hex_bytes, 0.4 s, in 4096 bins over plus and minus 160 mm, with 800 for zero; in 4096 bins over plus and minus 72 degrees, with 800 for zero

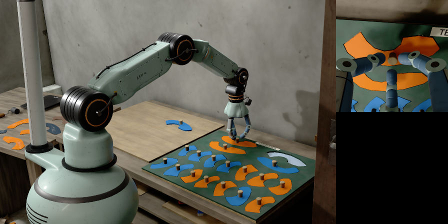R 233 768 1700, 1 100 0, 31 0 -95, 24, tips 0 -20 146, 17 10 146, -17 10 146. Base. Camera 817, -2 36 93, 100 6 0

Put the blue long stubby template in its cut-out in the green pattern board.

69D52267D8078126EDD0B800800800800800800800800800800800800
